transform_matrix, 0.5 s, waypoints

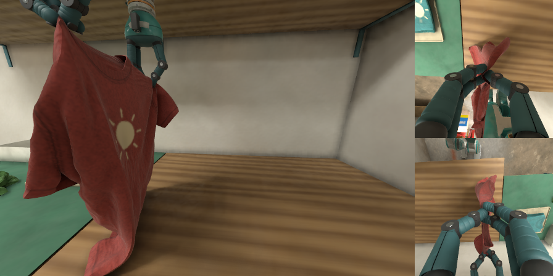R 336 253 390, 0 0 -100, -21 98 0, 0, tips 0 -2 141, 12 6 145, -12 -1 142. L 525 295 344, 0 -1 -100, 22 -97 1, 0, tips 0 9 144, 12 -3 146, -12 -3 146. Base. Head 18 14. Camera 197 28 289, 92 29 -24, 30 -95 0
right matrix: -0.977 -0.213 0.003 0.336 -0.213 0.977 -0.002 0.253 -0.002 -0.003 -1.000 0.390; gripper: 0.000; thumb: 0.000 -0.002 0.141; index: 0.012 0.006 0.145; middle: -0.012 -0.001 0.142
left matrix: 0.975 0.224 -0.004 0.525 0.224 -0.975 -0.006 0.295 -0.005 0.005 -1.000 0.344; gripper: 0.000; thumb: 0.000 0.009 0.144; index: 0.012 -0.003 0.146; middle: -0.012 -0.003 0.146
base: 0.000 0.000 0.000
head: 0.305 0.248

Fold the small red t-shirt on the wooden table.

right matrix: -0.981 -0.192 0.005 0.341 -0.192 0.981 -0.002 0.219 -0.004 -0.003 -1.000 0.370; thumb: 0.000 0.014 0.131; index: 0.012 -0.011 0.137; middle: -0.012 -0.011 0.137
left matrix: 0.945 0.328 -0.005 0.532 0.328 -0.945 -0.007 0.263 -0.007 0.004 -1.000 0.322; thumb: 0.000 -0.016 0.130; index: 0.012 0.017 0.135; middle: -0.012 0.018 0.135
